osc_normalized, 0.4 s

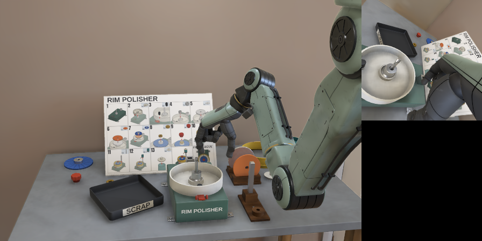R 632 -125 140, 6 -8 -99, 79 61 -1, 46, tips 19 11 149, 19 101 150, 8 52 89, -13 48 79. Base. Camera -268 572 643, 80 -50 -34, -53 -85 1

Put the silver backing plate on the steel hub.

[0.117, -0.373, 0.007, -0.247, -0.257, 0.297, -0.24, 0.000, -0.091, 0.000, -0.001, 0.088, 0.001, 0.000, 0.002, 0.009, 0.000, 0.000, 0.000, 0.000, 0.000, 0.000]
